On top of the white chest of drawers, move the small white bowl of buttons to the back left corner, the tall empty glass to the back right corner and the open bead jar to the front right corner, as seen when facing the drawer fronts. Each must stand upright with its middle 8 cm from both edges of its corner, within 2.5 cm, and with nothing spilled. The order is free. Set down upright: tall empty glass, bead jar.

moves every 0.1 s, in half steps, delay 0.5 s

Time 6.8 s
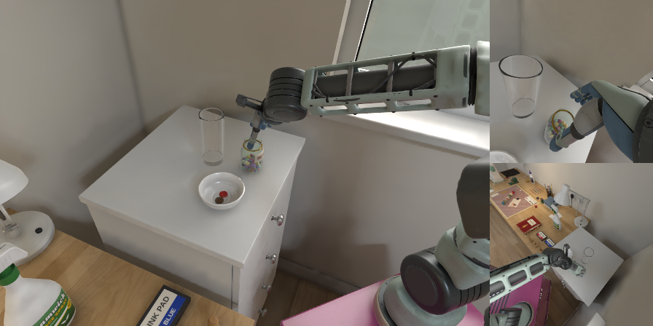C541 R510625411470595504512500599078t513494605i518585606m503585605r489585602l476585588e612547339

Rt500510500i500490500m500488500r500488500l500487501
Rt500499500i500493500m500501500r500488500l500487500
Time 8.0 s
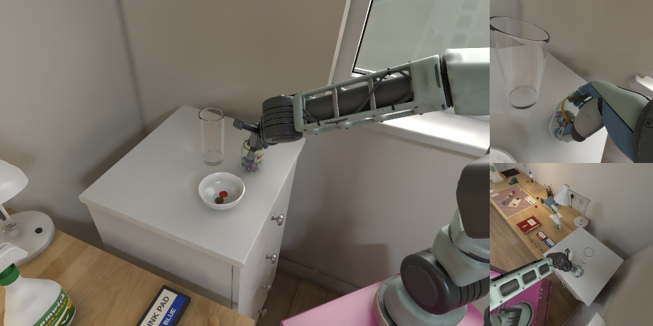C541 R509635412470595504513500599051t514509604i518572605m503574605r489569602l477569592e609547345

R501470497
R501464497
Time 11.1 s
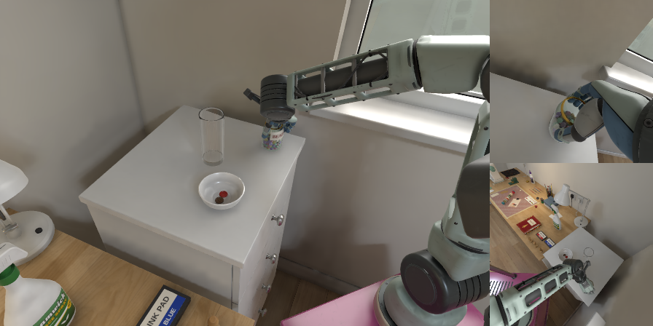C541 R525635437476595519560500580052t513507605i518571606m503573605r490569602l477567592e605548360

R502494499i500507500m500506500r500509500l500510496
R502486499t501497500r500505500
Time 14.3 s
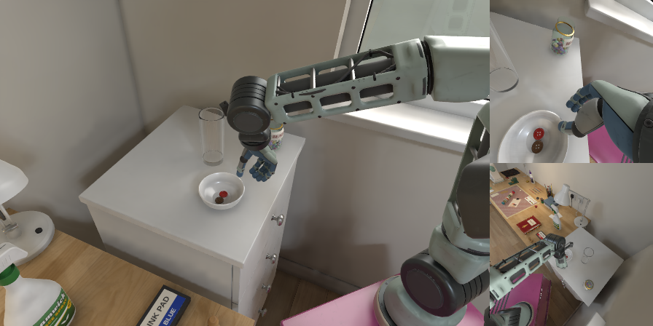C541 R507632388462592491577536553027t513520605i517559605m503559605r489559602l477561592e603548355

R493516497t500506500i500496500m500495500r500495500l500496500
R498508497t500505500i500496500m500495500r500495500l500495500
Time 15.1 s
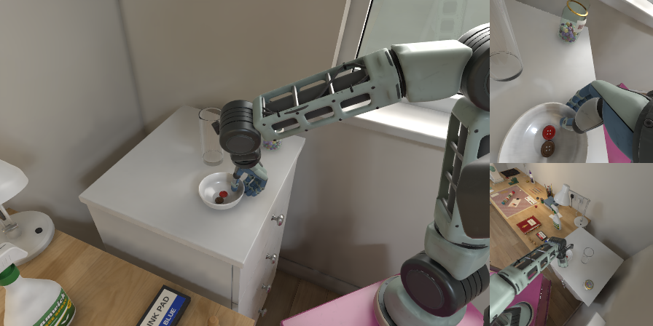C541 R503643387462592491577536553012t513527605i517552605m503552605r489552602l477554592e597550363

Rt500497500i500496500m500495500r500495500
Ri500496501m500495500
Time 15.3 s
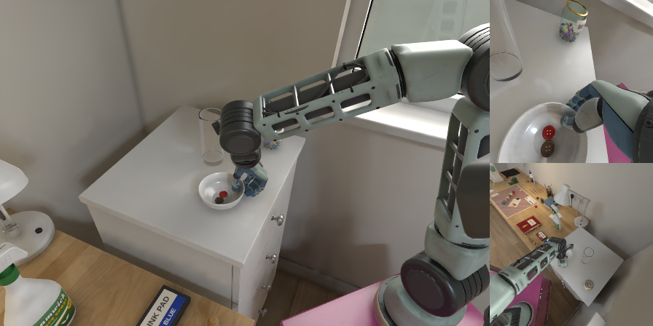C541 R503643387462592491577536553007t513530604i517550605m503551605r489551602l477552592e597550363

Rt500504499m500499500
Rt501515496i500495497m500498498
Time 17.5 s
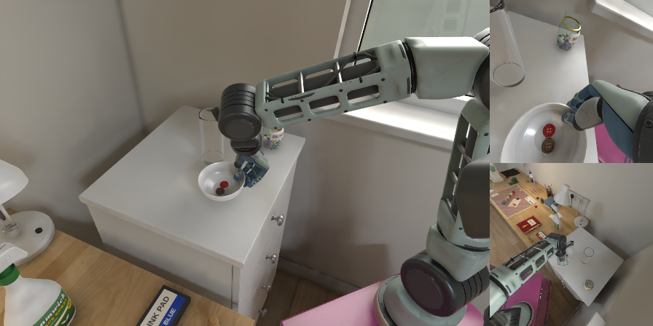C541 R502634388463592492577536552000t514533604i518544605m505544605r489539603l477541592e599550361

R408498513e418546558
R407498512498498501500e419550551
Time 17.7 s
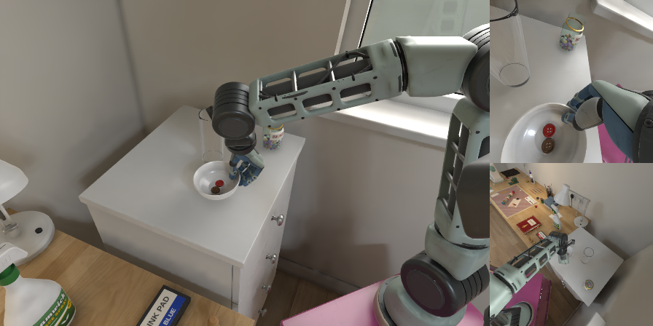C541 R497634388463592492577536552000t514533604i518544605m505544605r489539603l477541592e595551365

R405498513e416552539
R408498513501498502500e416554527
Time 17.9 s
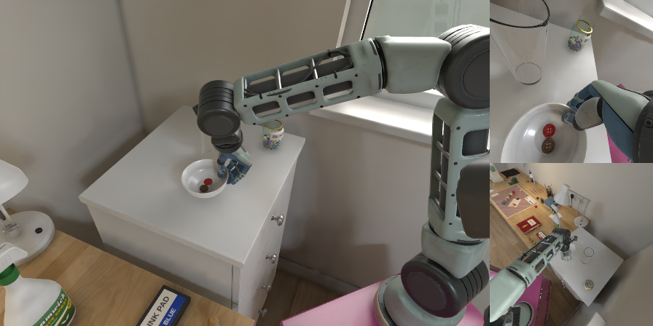C541 R489634390463593491577536553000t514533604i518544605m505544605r489539603l477541592e588554372

R406498514501498502500i498484492m499489494
R409502512501498502500
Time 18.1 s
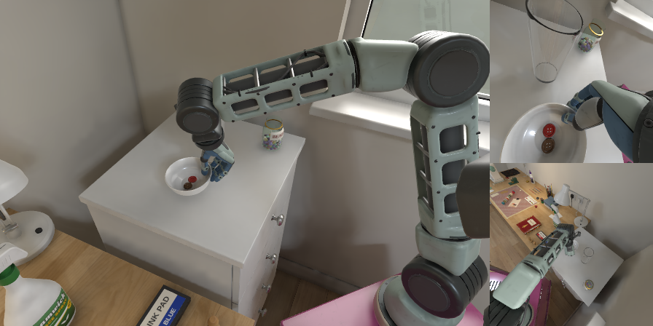C541 R479634391464593491577535554000t514533604i518544605m505544605r489539603l477541592e579559379

R420510511501498502500
R432518511
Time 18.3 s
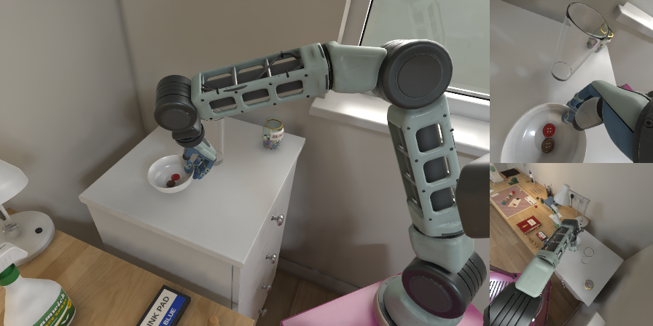C541 R468634393464593490576536554000t514533604i518544605m505544605r489539603l477541592e569565383

R455524506501498502500
R480526502
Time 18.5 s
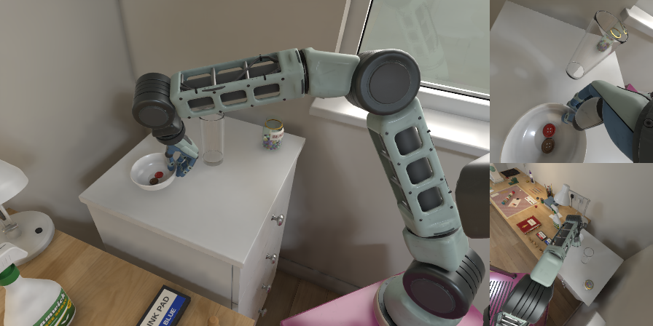C541 R457635395464593490576536555000t514533604i518544605m503544605r489539603l477541592e559572385

R496522500
R502516499e499508510
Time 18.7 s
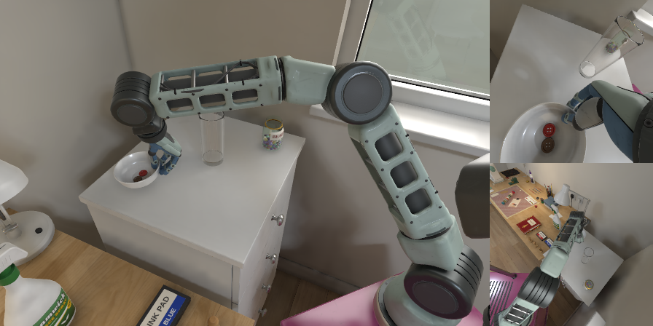C541 R448636396464593490575535555000t514533604i518544605m501543605r489539603l477541592e551578386

R502506499
hold
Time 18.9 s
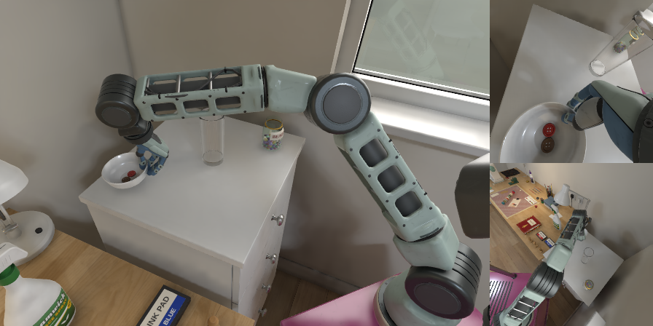C541 R442639397464593490575535556000t514533604i518544605m501543605r489539603l477541592e545583385

R503498498
R503498498
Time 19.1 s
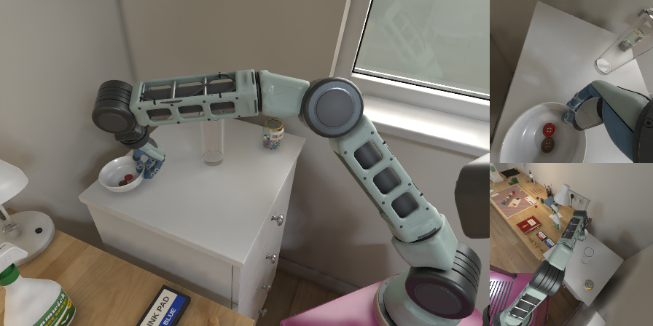C541 R441642397464593490575535556000t514533604i518544605m501543605r489539603l477541592e544584386

Rt501521490i498487494m503492495
Rt500507498i499496499m501497499
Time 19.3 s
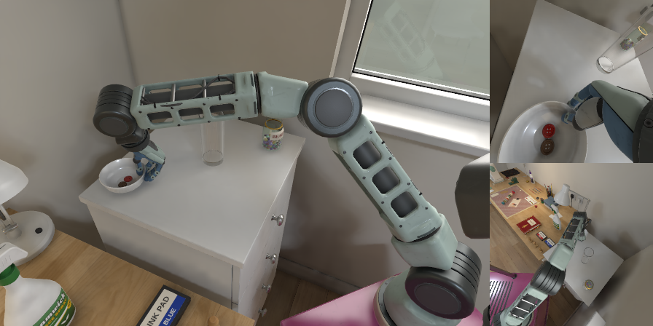C541 R441643397463593490575536556000t514534604i518545605m501543605r489539603l477541592e544584387

R502496499t500499500i501501500m499501500r500501500l500501500
Rt500498500i502502500m499502500r500503500l500503500
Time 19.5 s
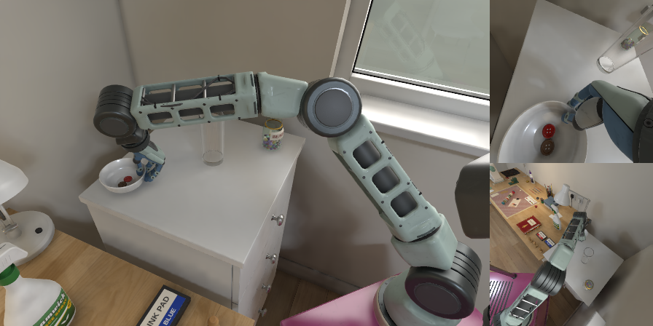C541 R441643397463593490575536556000t514534604i518545605m501543605r489539603l477541592e544584387

Rt500497499i501503499m499503499r500504500l499504500
Rt500497500i501504500m499504500r500505500l500504500
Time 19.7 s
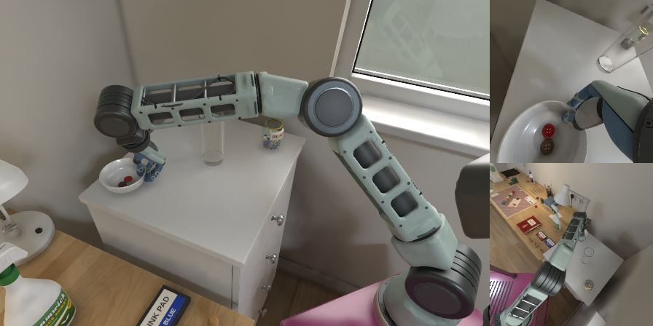C541 R441643397463592490575536556000t514533604i517545605m502543605r489539603l477541592e544584387

Rt500488500i501511500m500511500r499520501l500518500
Rt499490501m501512501r500517501
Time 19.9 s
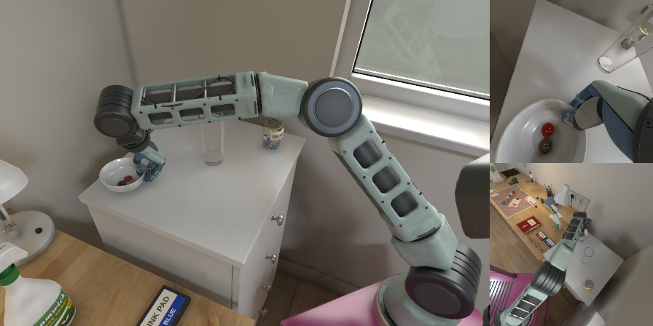C541 R441643397463592490575536556000t514532604i517546606m502544605r489539602l477541592e544584387

Ri499507500m501508500r500510499
Rm502504500r501503499
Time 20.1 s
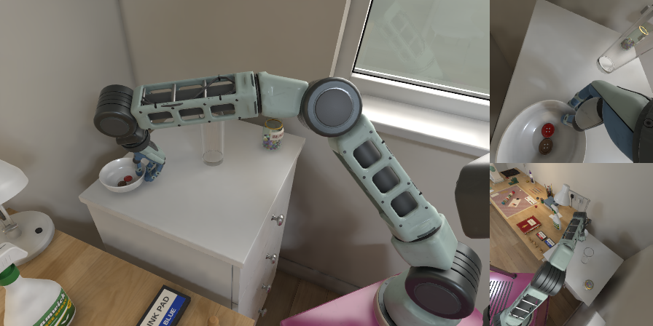C541 R441643397463593490575536556003t514531604i518547605m501545605r489541602l477543592e544584387

R503494498
hold
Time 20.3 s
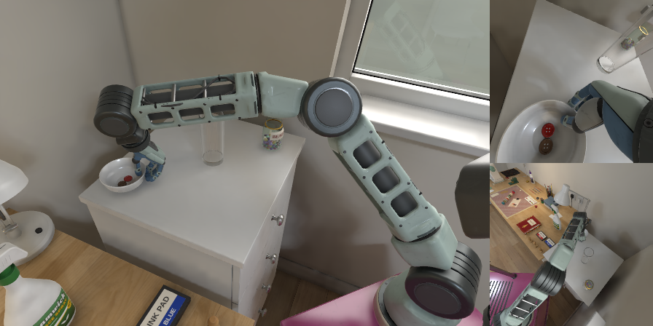C541 R441643397463592490575536556011t514527604i518552605m500550605r489548603l476549592e544584387

hold
R502498499
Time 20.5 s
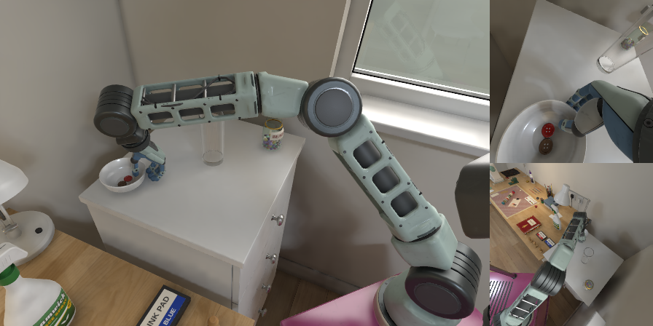C541 R441643397463592490575536556024t513520605i518558605m501557605r489558603l476560592e544584387

hold
R503492498t500493500i500508500m500508500r500508500l500508500
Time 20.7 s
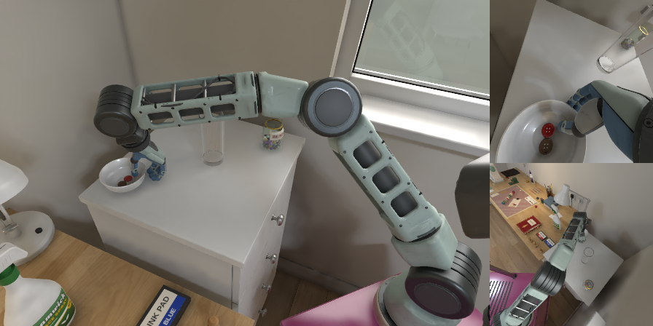C541 R441643397463593490575536556026t513520605i518559605m503558605r490559602l477561592e544584387

R508482498500498500500t500484499i500516500m500515500r500514500l501513500
R513466499500496500500t500477500i500523500m500522501r500521500l500517498
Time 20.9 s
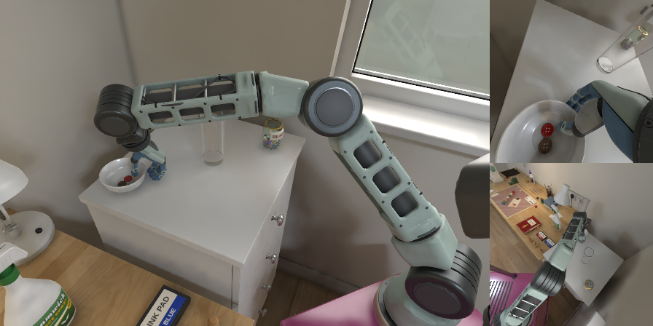C541 R441643397463592490575536556026t513519605i517559605m503559605r490559602l477561592e545584387

R521448504503494501500t500481500i500520500m500520501r500518500l500515496
R525430506509490499500t500487499m500513499r500514499l500510496
R526414508513486499500m500506499l500506497
R524406509515482498500e529470483
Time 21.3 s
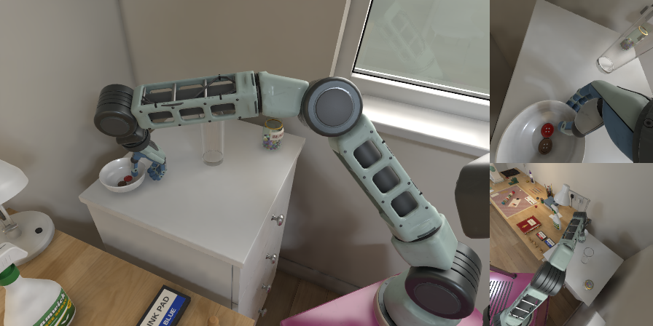C541 R442642397463593490575536556035t513516605i518563605m503563605r490564602l476566592e545583387

R525400511518480499500e529472483
R532404514518480499500e535466481
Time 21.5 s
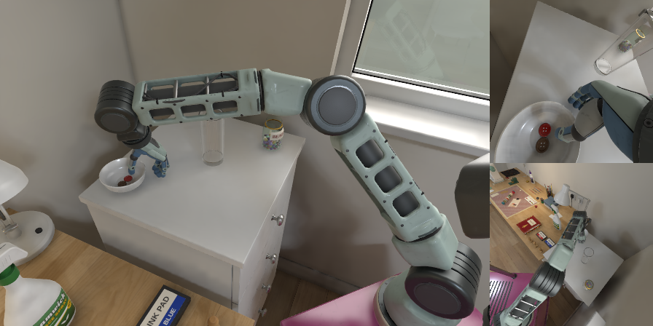C541 R443638397464593489574536558065t512501605i518579606m503578606r490577603l477577591e548581386

R544412518518480499500e550460482
R558432526518480499500e567454488
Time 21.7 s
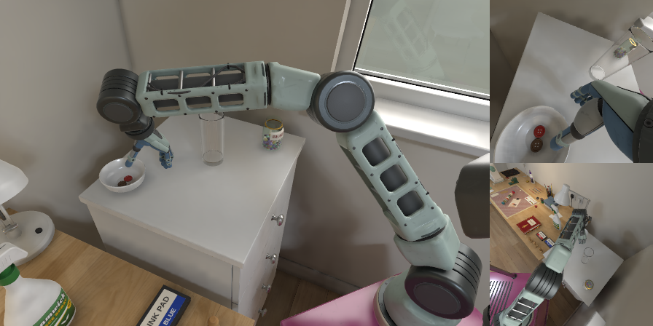C541 R446630398464593491571533562080t512493604i518586605m503586605r490586602l477583588e551577383

R573452536520478498500
R585472540520478498500
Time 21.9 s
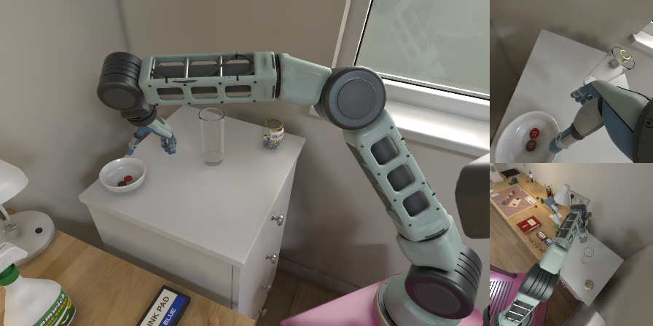C541 R448620400466594494567529569080t512492604i518587605m503587605r490587602l477584588e554574382

R588488543518480499500
R583500541516482500500
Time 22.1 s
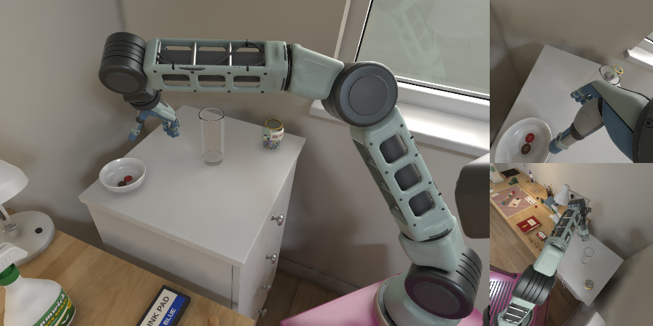C541 R452609401466594498561523576080t512492604i518587605m503587605r490587602l477584588e559569380

R573506536515482498500
R556506527512486497500
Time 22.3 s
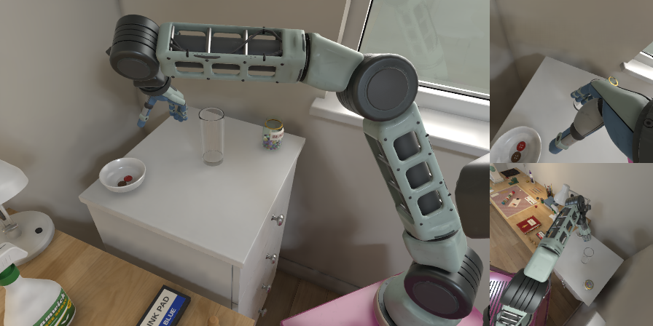C541 R459603405467594502555518582080t512492604i518587605m503587605r490587602l477584588e568564378

R538504517509492499500
R524502509504496500500
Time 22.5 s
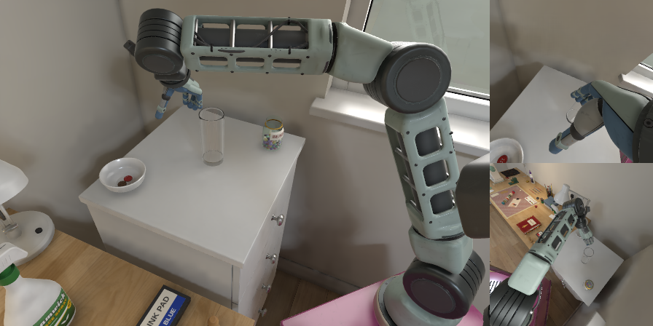C541 R468601410468594506548511587080t512492604i518587605m503587605r490587602l477584588e580558375

hold
hold
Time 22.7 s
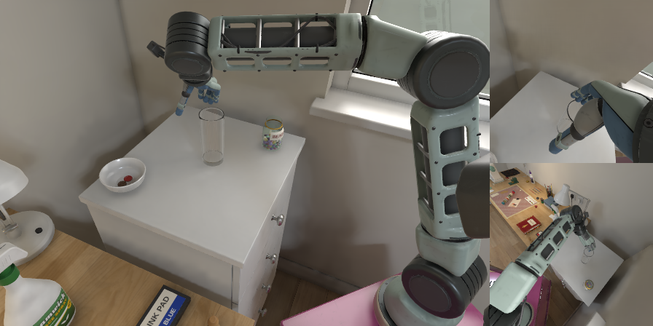C541 R477602415467594509542506591080t512492604i518587605m503587605r490587602l477584588e589554370

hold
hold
